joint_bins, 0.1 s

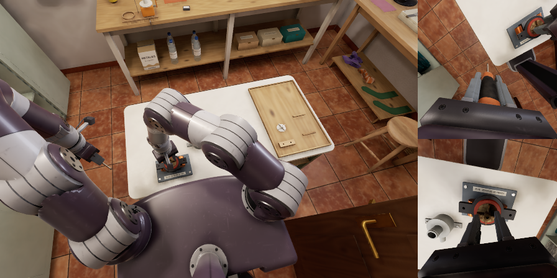R joints -43 59 24 80 0 17 23, 357 92 127, -1 -1 -100, -35 94 -1, 32. L joints 27 40 -12 135 -1 17 113, 349 335 310, 0 1 -100, -66 -75 -1, 30. Torso joints 933. Base. Head -13 63. Camera 5 -12 969, 44 -11 -89, -23 -97 0

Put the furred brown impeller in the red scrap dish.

128 130 128 126 129 128 125 0 128 128 128 128 128 128 128 0 128 128 128 128 128 128
